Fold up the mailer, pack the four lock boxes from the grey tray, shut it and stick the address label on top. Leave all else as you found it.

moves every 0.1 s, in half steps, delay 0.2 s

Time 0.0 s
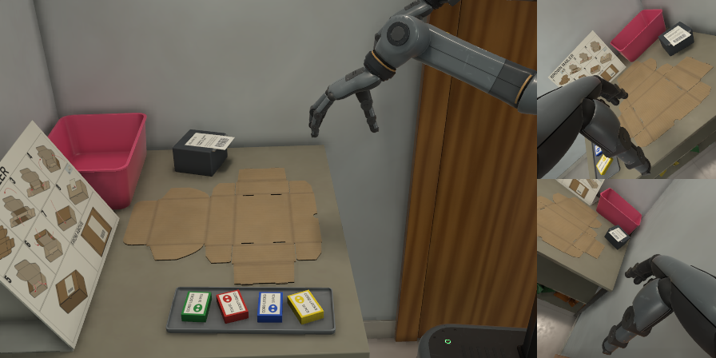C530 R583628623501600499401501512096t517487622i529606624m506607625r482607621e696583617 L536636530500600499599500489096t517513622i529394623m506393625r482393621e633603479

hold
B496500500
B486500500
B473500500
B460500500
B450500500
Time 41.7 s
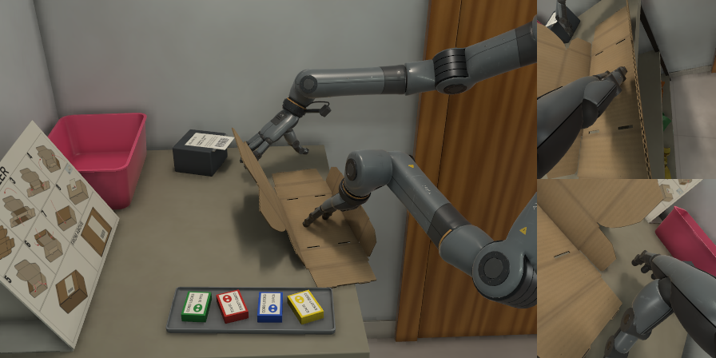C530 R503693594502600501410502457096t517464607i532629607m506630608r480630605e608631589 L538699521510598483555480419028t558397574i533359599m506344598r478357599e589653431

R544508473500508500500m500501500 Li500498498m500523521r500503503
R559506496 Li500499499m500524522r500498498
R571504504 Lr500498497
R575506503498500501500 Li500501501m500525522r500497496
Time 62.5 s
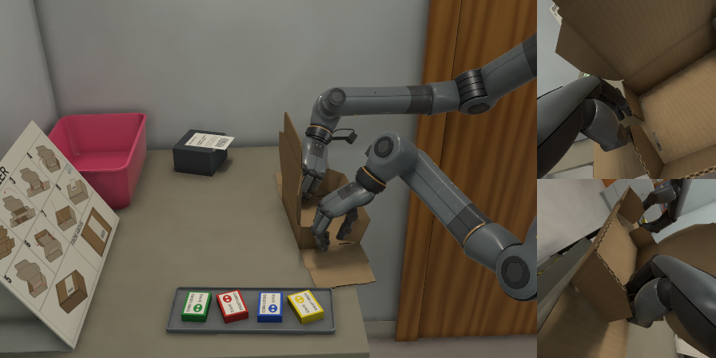C530 R516697564458590493498491400000t516537622i524550623m506551622r487557619e619642589 L530690513497600500597503525021t517469622i525432624m506429624r484420621e602661444

L493506536t500507500i500496500m500499500r500501500e469486514
L492506520501502497500t501512500i501490500m500494500r500495500e479490507
L490506503t501506500i500496500m500499500r500498500
L498504473500498500500t501510499i501491500m500493500r499493500
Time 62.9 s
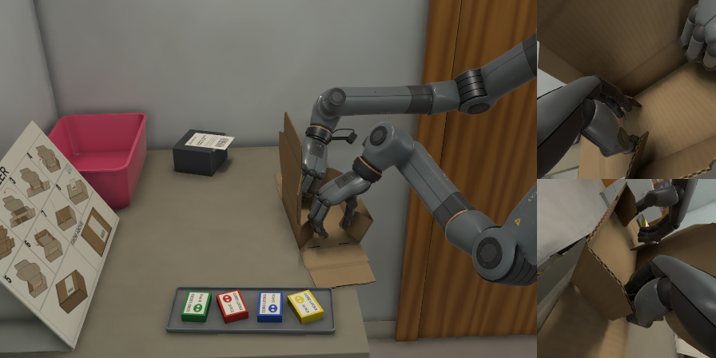C530 R516697564458590493498491400000t516537622i524550623m506551622r487557619e619642589 L530691523498600499597502524044t516484624i526423625m506423625r485424621e593658449

L503502444t501506499i501494500m500496500r500496500
L506502420t500511499i501489499m500491500r499492500
L506504414t500512499i501488499m500492500r499492500
L504504446t500504500i500495500
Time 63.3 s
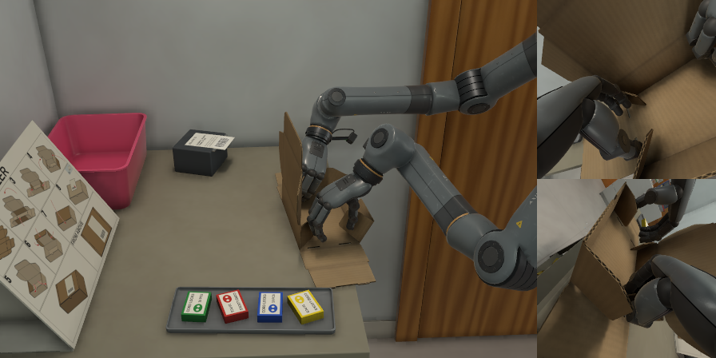C530 R516697564458590493498491400000t516537622i524550623m506551622r487557619e619642589 L531691518498600500597502524059t517493623i527415625m506418625r484418621e595658444

L497502484t500498501i500501501
L494504502t500495501i500505501
hold
hold
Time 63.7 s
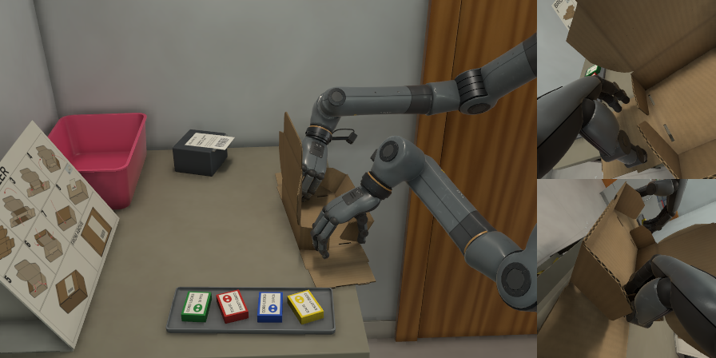C530 R516697564458590493498491400000t516537622i524550623m506551622r487557619e619642589 L532690506498600500597502524073t517499623i528408625m506411625r484410621e599659434

L498506501498500501500t500501500i500499500m500498500r500498500
L514512498498500507500t500503500i500496500m500496500r500496500
L533520491496502514500e522502470
L542524488497502516500t500506500i501494500m500493500r499494500
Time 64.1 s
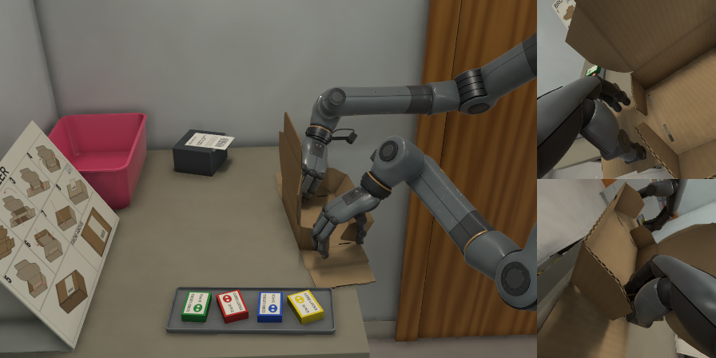C530 R516697564458590493498491400000t516537622i524550623m506551622r487557619e619642589 L533691506497600499597503524071t517497624i528410625m506410625r484410621e599659434

L542524488497502518500t500503500i500497500m500497500r500497500
L542526488497504518500t500507500i501493500m500492500r499493500
L542526488495504516500t500503500i500497500m500497500r500497500
L543524490495502516500t500507499i501493499m500492500r499492500
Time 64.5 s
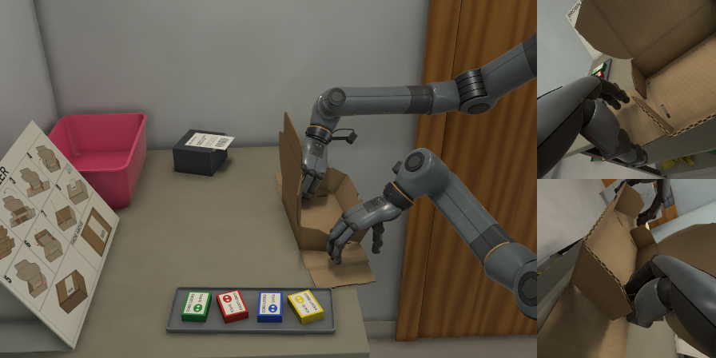C530 R516697564458590493498491400000t516537622i524550623m506551622r487557619e619642589 L541694503485599497596515523082t517503624i528404625m506404625r483404621e606659428

L541524491497502516500t500503499i500498499m500497499r500496500
L541526489497504516500t500508498i501493498m500492499r499492499e519496475
L542526488497504516500t500501500i500499500m500498500r500499499e516494478
L542524488497502516500t500506498i501494498m500494499r499494498
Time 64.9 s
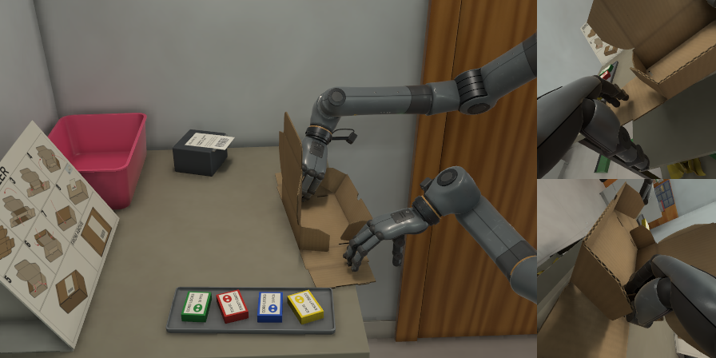C530 R516697564458590493498491400000t516537622i524550623m506551622r487557619e619642589 L552699500470595495593530519096t517510623i529397624m506397625r482397622e613659420

L542524488497502516500t500502499i500499499m500498499r500498500
L541524489495504516500t500507496i501493496m500493496r499492497
L539530490495502518500t500502499i500498499m500498499r500498499
L523550493496502520500t500507496i501493496m500493497r499494496
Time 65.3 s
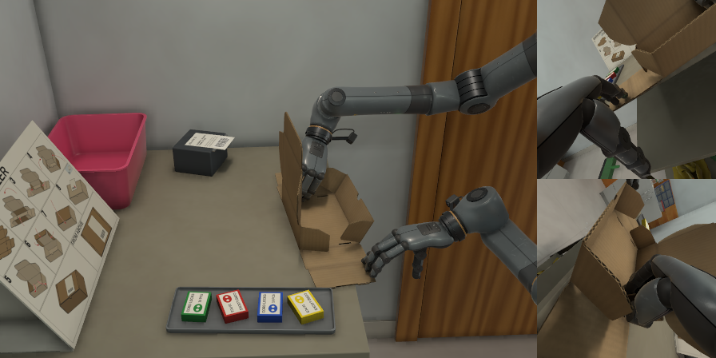C530 R516697564458590493498491400000t516537622i524550623m506551622r487557619e619642589 L561703498459591493590541517096t517514621i529393623m506392624r482392620e616658418

L504570494495502525500t500503498i500497498m500497499r500498498e497510522
L484578495495500525500t500509496i501492495m500492495r499492495e488512533
L467570496497500522500t500504499i500498499m500499499r500498499
L449546493497500516500t500507497i501494496m500494496r499494496
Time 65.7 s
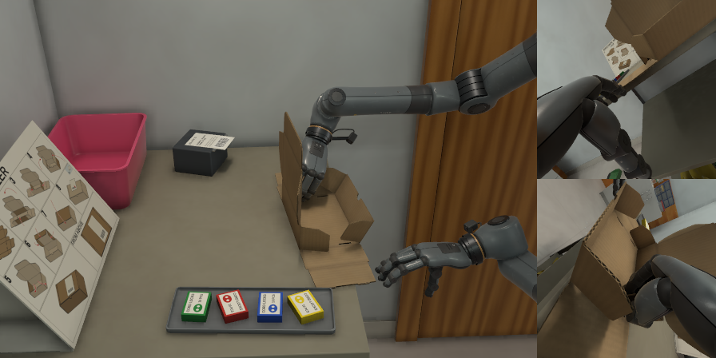C530 R516697564458590493498491400000t516537622i524550623m506551622r487557619e619642589 L566715495442581491580559513096t517520618i530387619m506386621r481386617e618660421

L439514492499500509500t500508494i501491493m500490493r499491493
L458474495500500500500t501509492i501490492m500490492r499492493
L485446499500500494500t501503498i500498498m500498498r500498498
L497432505502500487500t501500498i500499499m500498498r500499499
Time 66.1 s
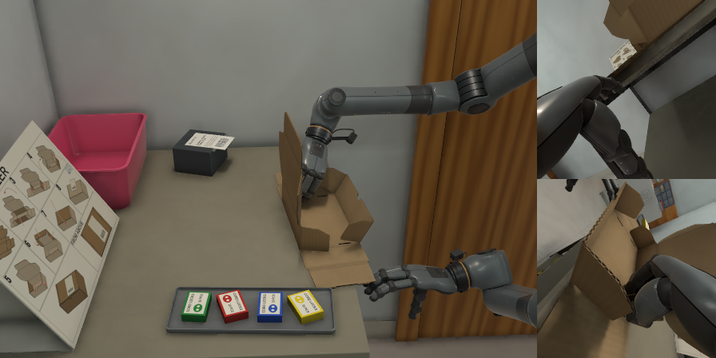C530 R516697564458590493498491400000t516537622i524550623m506551622r487557619e619642589 L557722494434574489573567512096t516528615i531381615m506380617r481380613e615661425

L498430513502500480500t500498502i500502502m500502502r500501502e495488472
L498430520502502474500t500498502i500499500m500499500r500501502
L495430525503506472500t499493505i500502501m500503501r501505504
R499534498 L493432530503510472500t499482509i500508503m500506502
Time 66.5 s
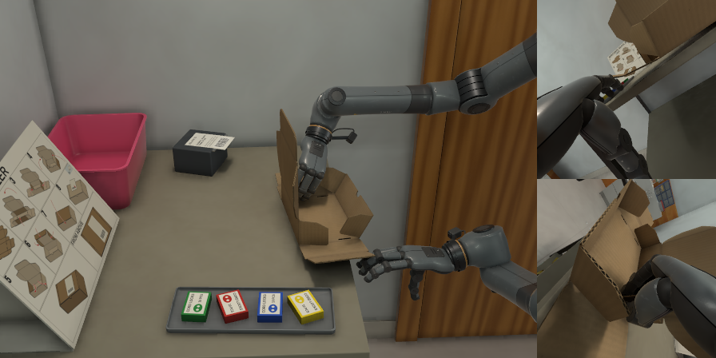C530 R516697564458590493498492400000t516538622i524551623m506551622r487557619e619642589 L557708494441580490579560513096t517532611i531379613m506375613r480376610e614658418

R499534498501498497500 L488436533502512472500t499478510i500510504m500508503r501505503
L484440535500512475500t500471510i500513504m500509503e478500509
R501534497 L481444538499514477500t500474507i500510503m500507502
L476454542498512482500t501511496i500495501m500505506r501506504
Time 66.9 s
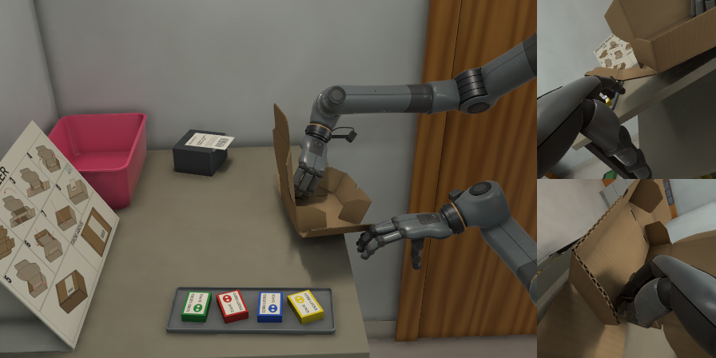C530 R516696564457590493498492400000t516537622i524551623m506549622r487557619e619642589 L557694499457590496590543510096t516517620i530389618m506381615r481381613e613657416

R502534493 L474464544500510485500t501515496i502485496m500495501r500502502
R503530495 L474474538497508490500i501490498m500500503r500504503
L479480532498506494500t500502499i500501501m500505503r501505503
R499524498 L479486528499506496500t500497501i499508505m500511505
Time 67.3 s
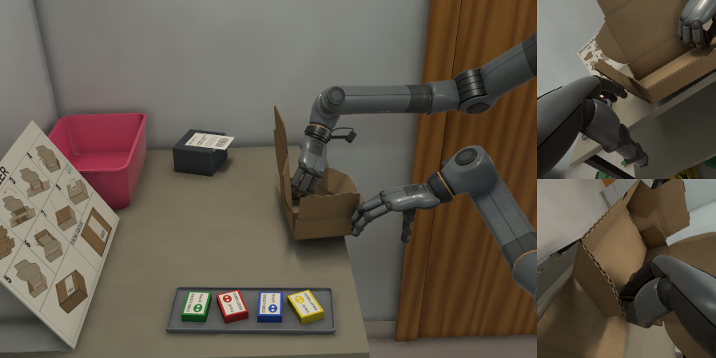C530 R516697564458590493498492400000t515538622i524551623m506551622r487557619e620642589 L553683508470595500595530503096t517513622i530388619m506385620r481385617e607658423

R499526498 L480490523t500494502i501500500m500500499
R499528498 L486496515t500480504i500505501m500501499r500503501
L492500509500502500500t500466504i499513502m500505500r500503501
Lt500504499i500502501m500505503r500504501
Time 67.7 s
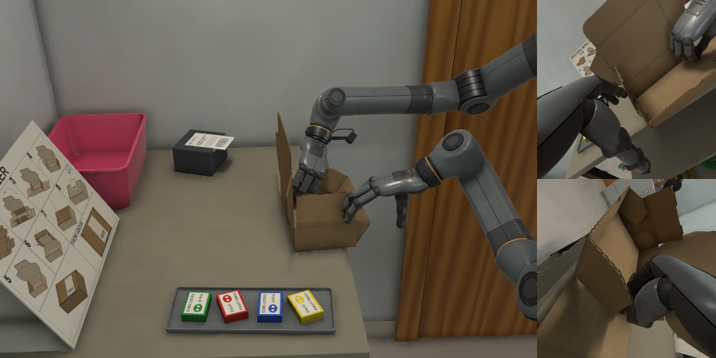C530 R516697564457590493498492400000t515538622i524551623m506552622r487557619e619642589 L550679513472596500596528500096t517510623i529392623m506391622r482390620e604659427

R499530498 Li500502502
hold
Li500499500r500502501
Lt500504499i500498499r502522501
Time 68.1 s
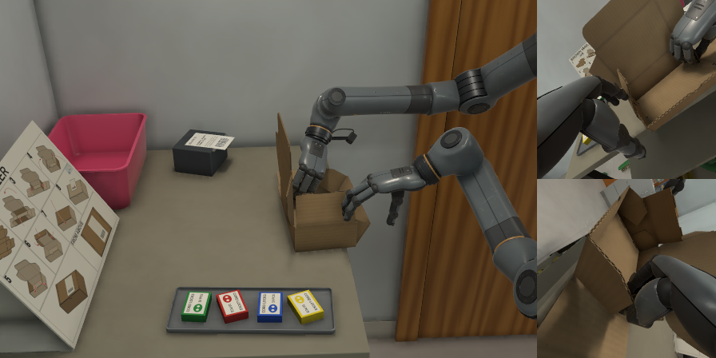C530 R516697564457590493498492400000t515538622i524551623m506551622r487557619e619642589 L550679514472596500596528499090t517502625i529397624m506395624r482394621e604659427

Li500497499m500499500r504552486
Lt500502499i500497499r505560461
Lr503542446
Lm500499500
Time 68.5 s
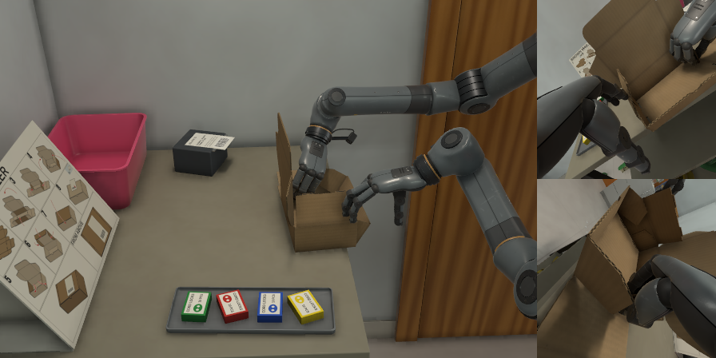C530 R516697564457590493498492400000t515538622i524551623m506551622r487557619e619642589 L550679514472596500596528499096t517512622i529396624m506394624r485431616e604659427

L494504502i500498499
Li500497499
L492504502500500500500t500498501i500499500m500502500
L486510509497492509500i500499500
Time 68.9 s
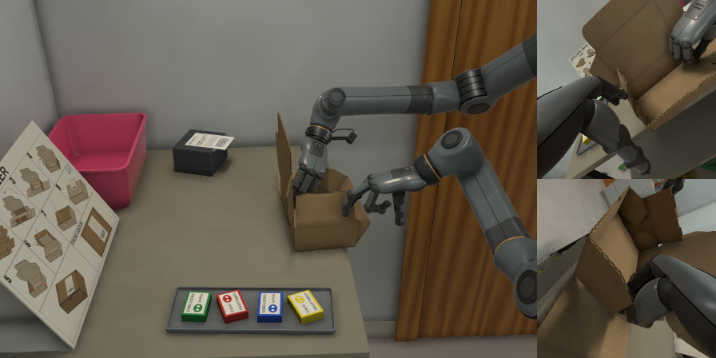C530 R516697564457590493498492400000t515538622i524551623m506552622r487557619e619642589 L550679514472596500596528499096t517513622i529395624m506393624r487460568e604659427

L479514513492484521500t500496501i500502500m500503500
L476516516492480526500t500495501i500503501e483504539
L475516519492480526500t500489503i500505502m500504501r500500498
L474518517492480526500t500479504i499509501m500510501r500500497
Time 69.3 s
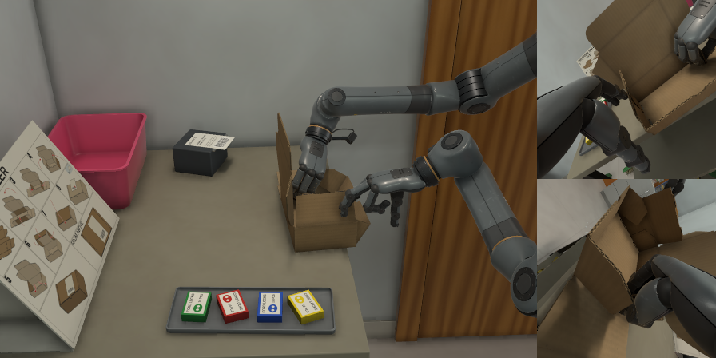C530 R516697564457590494498492400000t515538622i524551623m506551622r487557619e619642589 L548680514464593496593536504096t517510623i529397624m506395624r487460567e603660431

L474516517492482526500t500476503i499511501m500512501r500500497
L479514513495490516500t501469500i499515501m500516500r500500497
L483510507498500507500t502464495i499518500m500517498r500500497
L485508505498506501500t502473496m500512499r500500497
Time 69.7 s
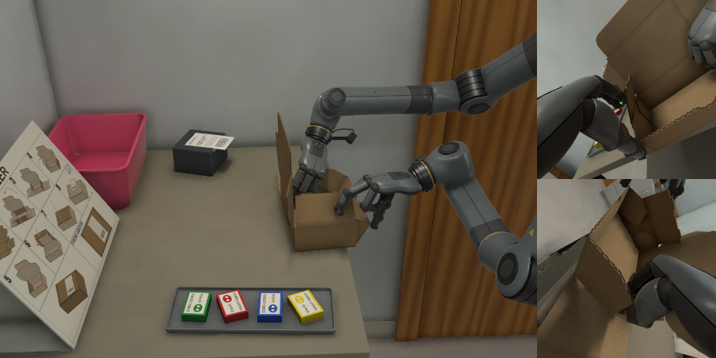C530 R516697564457590493498492400000t515538622i524551623m506552622r487557619e619642589 L543682517446582483581556516065t517489627i528408626m506406625r487460564e600660441

L487508504498506501500t502477491i498529494m500523495r500500497
L487508504498506501500t502484490m500519496r500500497
L485508505498506501500t502489493i499518496m500513497
L485510505498506501500t501503499i500502499m500498501r500500501
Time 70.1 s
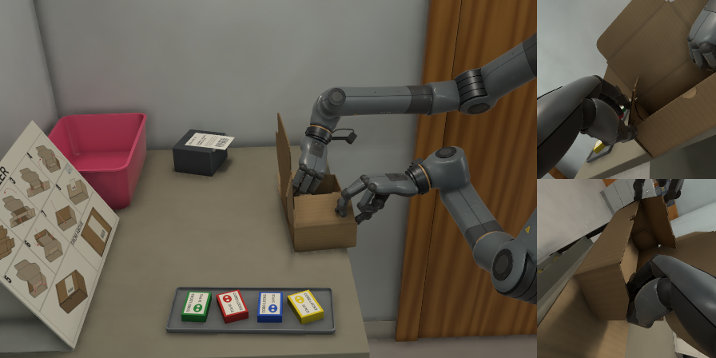C530 R516697564457590493498492400000t515538622i524551623m506551622r487557619e619642589 L542682518443581484580559513019t517463623i526427625m506428623r487460561e599660441

L485508505501506502500t501510503i500498501m500495503r500500505
L485508505501506502500t501522504i501488502m500487504r500501506
R501532497 L484512503499506498500t501517504i501494502m500496503r500500506
L484516503499508492500t501521502i501490501m500492501
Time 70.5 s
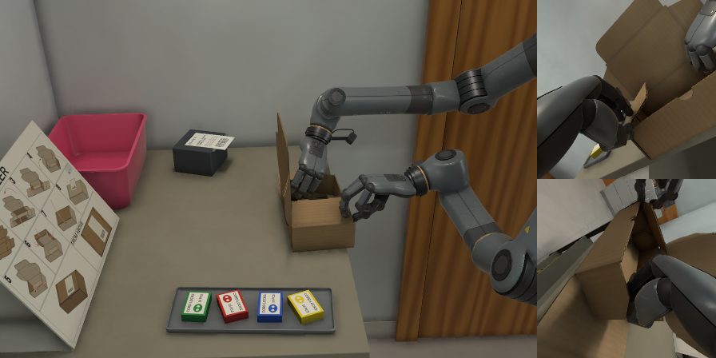C530 R516697564457590493498492400000t515538622i524551623m506551622r487557619e619642589 L540682519442580486579560510013t516463620i525434623m506432622r487460561e598659440

L488514502501510483500t500505501i500498500m500501500
L490514501503512476500t500506500i501493500m500495500
L488514502504512473500t500499500i500497500m500499500
L489514504505514471500t500501500i500495500m500496500
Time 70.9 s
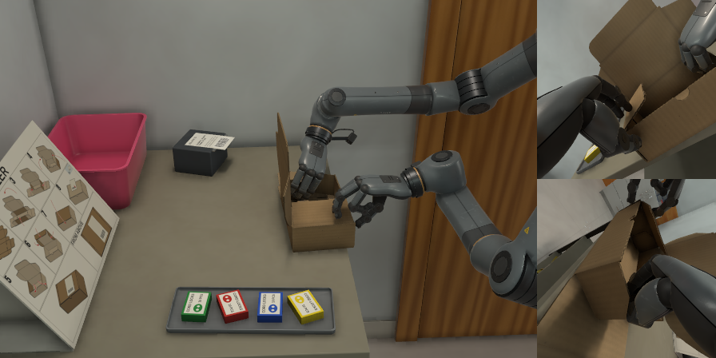C530 R516697564457590493498492400000t515538622i524551623m506551622r487557619e619642589 L539684519447584490584554505043t517484624i526423625m506425625r487460567e598659436

L490514503503512472500t500501500e493494483
L492514502503508482500i500501500
Li500503500m500499501
hold
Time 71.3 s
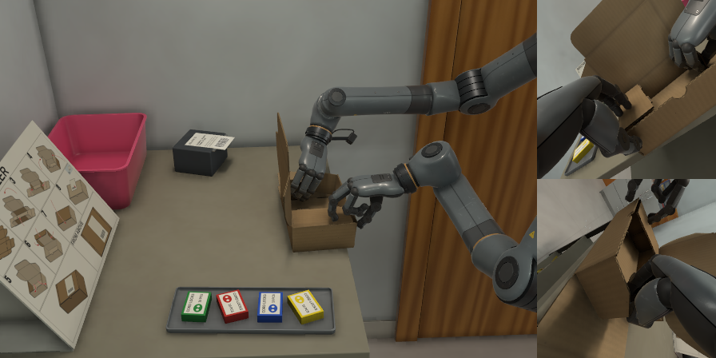C530 R516697564457590494498492400000t515538622i524551623m506551622r487557619e619642589 L538685520462593497593538499048t517485624i527418625m506422624r487460567e597658433

Lm500499502
L492516502499502496500t500501500m500498502
L493516498498516494500
L493516492498528492500t500502500i500499500m500497503
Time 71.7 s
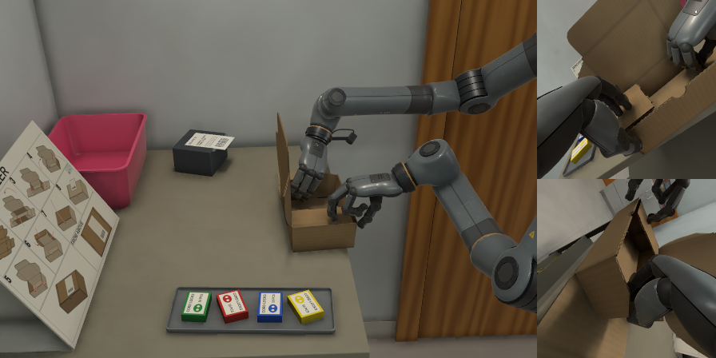C530 R516697564457590494498492400000t515538622i524551623m506551622r487557619e619642589 L538685520463593498593537499047t517485624i526421625m506421623r487460567e597658433

L492516488496534493500m500497502
L492516488496536493500t500501500
L492518488496536495500m500496502
L492518488497534497500m500495503
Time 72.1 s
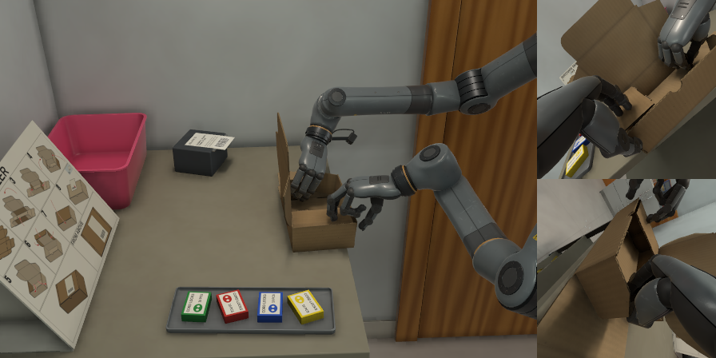C530 R516697564457590493498492400000t515538622i524551623m506551622r487557619e619642589 L538685519464593502592536482049t517487624i527420625m506421624r487460567e595655425

L491518486495534497500e483462447
L489518487495534497500
L488518489496534499500t500499500
L489518491496534499500t500497500i500503500m500502501
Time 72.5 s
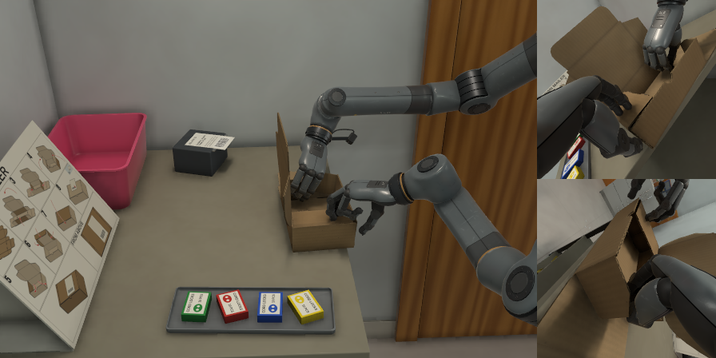C530 R516697564457590493498492400000t515538622i524551623m506551622r487557619e619642589 L538685516465593509582535455051t517487624i527420625m506419625r487460567e592646411

L486518494496532501500t500494500m500504499r500500499
L484516497498530501500t501486498i499507499m500509497r500500497
L485516499499528503500t502474494i499513498m500515496
L487516500497528503500t501483496i499509498m500511498r500500497
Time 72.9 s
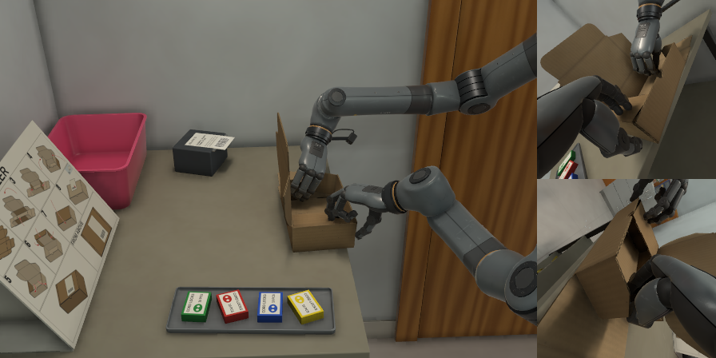C530 R516697564457590493498492400000t515538622i524551623m506551622r487557619e619642589 L537685515465592515569537438048t517485624i526422625m506418625r487460567e590640405

L488516502492528501500t500496499i500504499m500506499r500500497
L487518504489528497500t499513503i500498501m500502502r500500503
L485520507484528495500t499516504
L482522510479530492500i500497502e430436516
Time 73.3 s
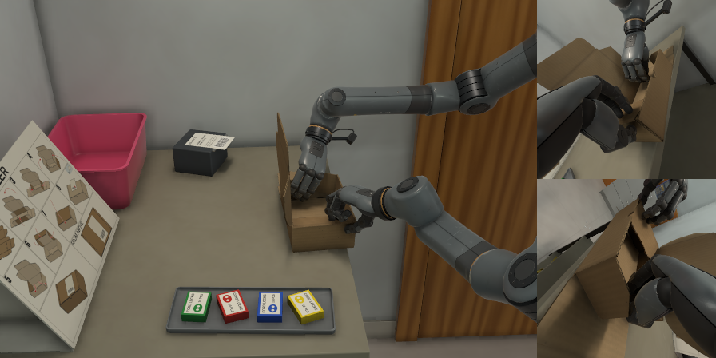C530 R516697564457590493498492400000t515538622i524551623m506551622r487557619e619642589 L535686515465591521553537424022t518467620i526430623m506427623r487460563e586634402

L480522509477530495500t500504501m500502502e430432523
L478520505478528497500t500501499i500498500m500501501
L479518500479528500500
R502532499 L477516501480530502500
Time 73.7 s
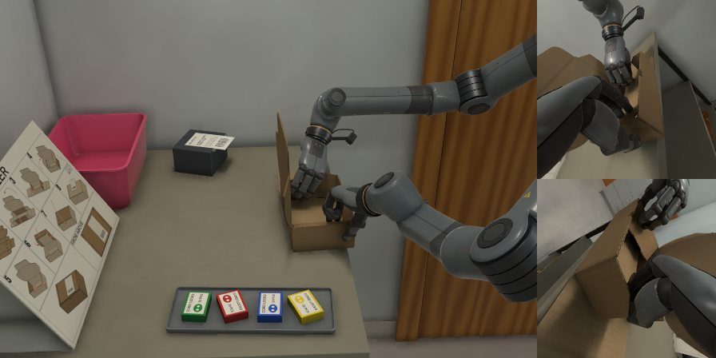C530 R516697564457590493498492400000t515538622i524551623m506551622r487557619e620642589 L533688517472595515533524409039t517481624i526426626m506426625r487460567e571619406

L477516501480530502500t500501500i500498500m500499500
L479516500480526502500t500498500i500501499m500503499
L485516499479512500500t500496500i500504500m500504499r500500499
L491516499479500499500t500493499i499506499m500506498r500500498
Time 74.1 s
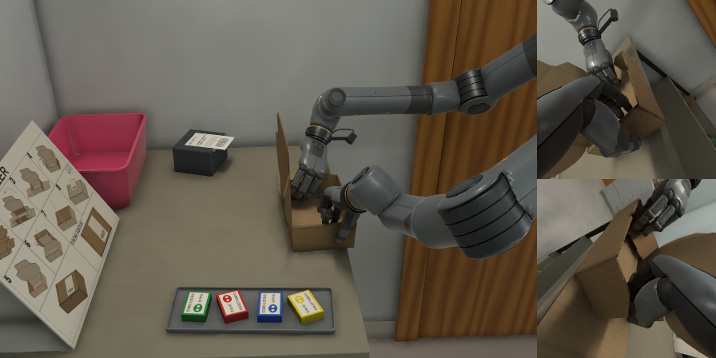C530 R516697564457590493498492400000t515538622i524551623m506551622r487557619e620642589 L530690517472596509514513402040t517481623i526424625m506425626r487460567e563610411

L495512497491498499500r500500497
L496510495506502500500t500495499i500504499m500504499
L496508493515504500500i500504500
L495506491517504501500
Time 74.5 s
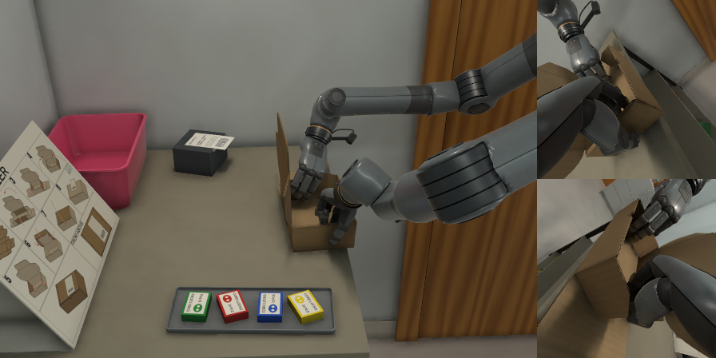C530 R516697564457590493498491400000t515538622i524551623m506551622r487557619e620642589 L529692517472596500508502400030t517475622i526427624m506430624r487460565e559605416

L498504492517504501500t500498500i500504500m500503500
L498504492517506501500t500497500i500505499m500504499r500499499
L495504491517506501500t501495500i500505499m500505499
L495506491517504501500t501495499i500506499m500506498r500499499
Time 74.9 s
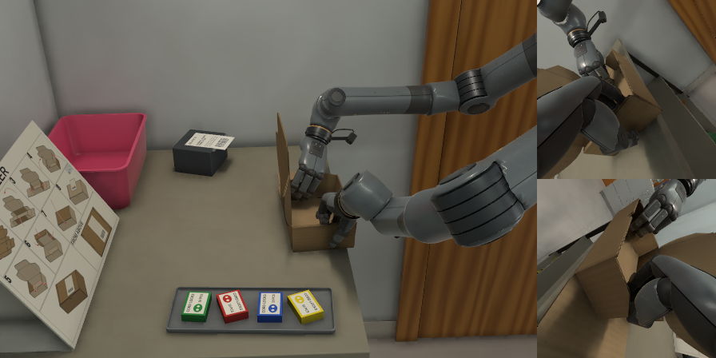C530 R516697564457590493498492400000t515538622i524551623m506551622r487557619e620642589 L529693516472595512505514401027t517473622i526428625m506431624r487460564e564610410

L496504493513502500500t501494499i499506499m500506498r500500499
L496502495509502501500t500495499i499507499m500507498
L494500496t500495499i499507499m500507498
Lt500495499i499508499m500508498
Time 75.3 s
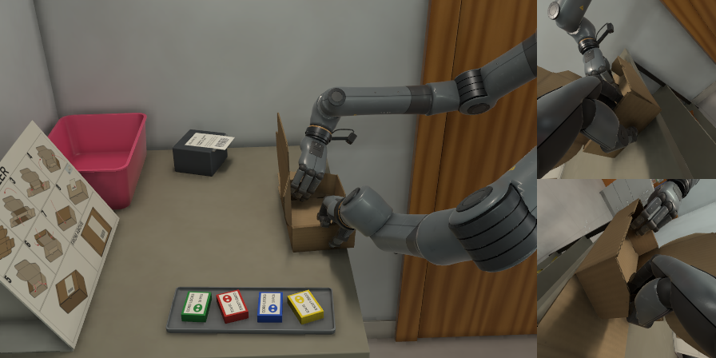C530 R516697564457590493498491400000t515538622i524551623m506551622r487557619e620642589 L529693515471593522502524403020t518468622i526430624m506432624r487459563e568614407

L496502499493498498500t500494498i499509498m500509497r500500499
L496504501484494497500t501493498i499510498m500510497
L496506501478492497500t501491497i499511497m500510497
L496508499476494497500t501490497m500510497
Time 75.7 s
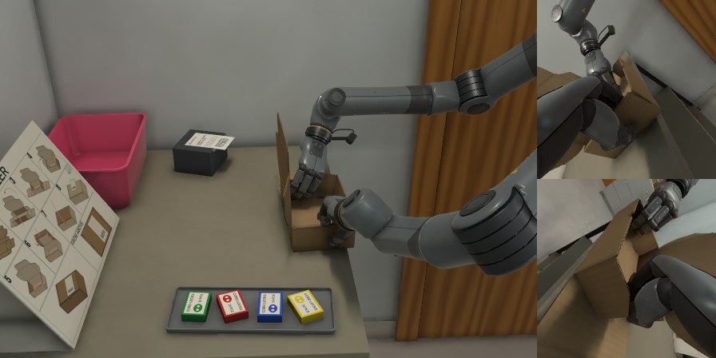C530 R516697564457590493498491400000t515538622i524551623m506551622r487557619e620642589 L529693515471593522502524403016t518465621i525431625m506433624r487459562e568614407

L495508497485496499500t501488496
Lt502487496m500510497r500500499
L496510493t502485495i499510498
Lt502484494i499511497
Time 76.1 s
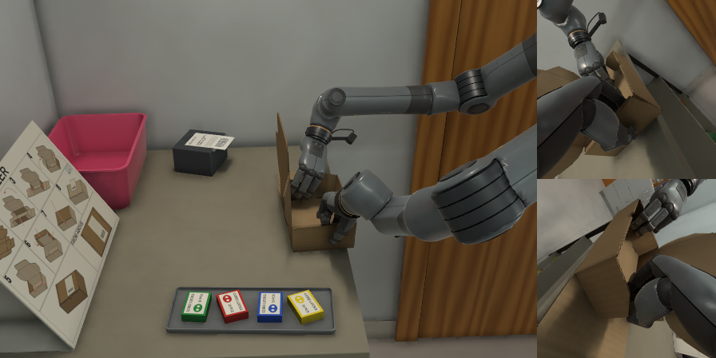C530 R516697564457590493498491400000t515538622i524551623m506551622r487557619e619642589 L529692515471595509505511401016t517466622i525433624m506435624r487459561e562607412

Lt502484494m500511496
L496508493510498499500t502483494i499512497m500512496
L497506490521498500500t502482493i499513497r500499499
L497504490526500502500t503481492m500512495
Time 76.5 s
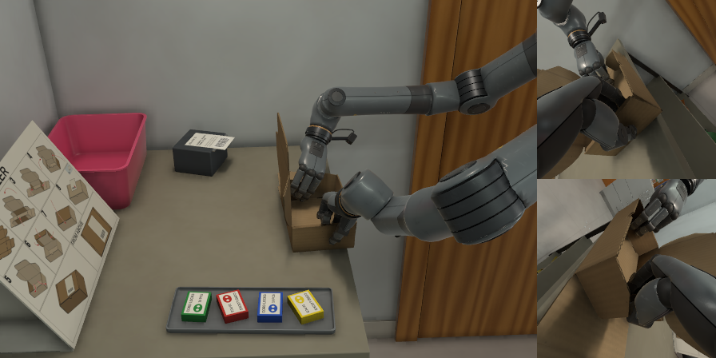C530 R516697564457590493498491400000t515538622i524551623m506551622r487557619e619642589 L529692515471595509506511401015t517466622i525433624m506435624r487459560e562607412

L495502491528500502500t503481492i499514496m500514494
R502530499 L496498493528500502500
L496496493526498502500t504481492i499515495m500516493r500500499
L496496493518498503500
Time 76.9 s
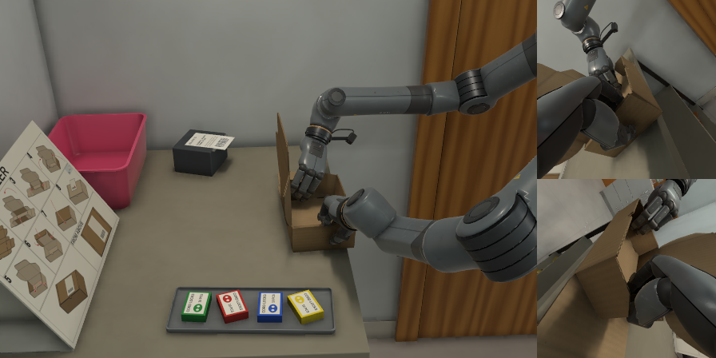C530 R516697564457590493498491400000t515538622i524551623m506551622r487557619e620642589 L529693515471592525506528404014t517464621i525433625m506434625r487458560e572618405

Lt504480491i499515495m500518492
hold
Lt505477490i499516495m500519491
hold
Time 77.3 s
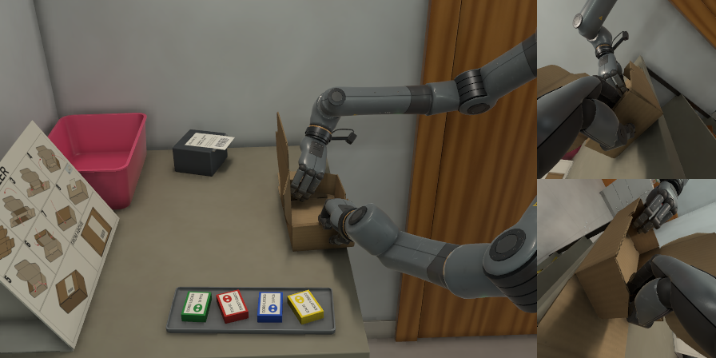C530 R516697564457590493498491400000t515538622i524551623m506551622r487557619e620642589 L529692514469588536506539408010t517462620i525436624m506436625r487458559e580626402

Lt505475489i499516495m500519491r500500499
Lt505473487m500518491
Li499514495m500518491
L496500499500500500500t506472486m500519491r500499499
